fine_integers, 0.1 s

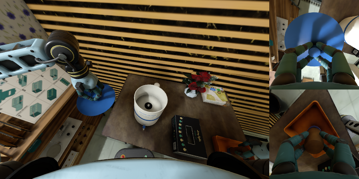R 135 -567 72, 0 0 -100, -59 81 0, 25, tips 19 -20 130, 19 21 130, -19 24 131, -19 -24 131. L 359 173 301, 0 0 -100, 0 -100 0, 7, tips 19 13 130, 19 -11 130, -19 -7 130, -19 7 130. Base. Camera 126 -4 640, 61 -1 -79, -3 -100 0
13512,-56697,7227,-9793,29839,-11,2483,1911,-2034,12986,1857,2069,12979,-1857,2438,13076,-1857,-2426,13062,35856,17297,30103,31408,-1,3,736,1860,1252,13008,1857,-1104,12967,-1857,-659,12984,-1857,710,12970,0,0,0

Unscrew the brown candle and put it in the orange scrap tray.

13460,-56596,6133,-9785,29842,-12,1021,1861,-1084,12736,2007,469,12429,-1707,489,12326,-1707,-476,12312,35811,17352,30137,31405,-2,1,0,1732,20,12487,2057,1089,11770,-1557,341,12488,-1557,-491,12369,2,12,-1
